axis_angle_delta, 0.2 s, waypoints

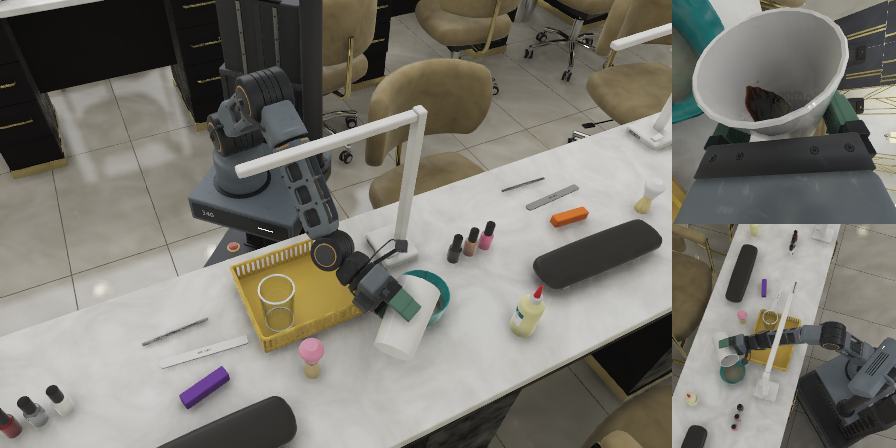R 433 543 100, 32 89 -31, 30 22 93, 84. Camera 1021 594 973, -65 -21 -73, -33 94 2

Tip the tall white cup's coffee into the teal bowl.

position: -0.2 0.1 0.2; rotation: -0.20 -0.96 0.20 2.6; gripper: 7.4
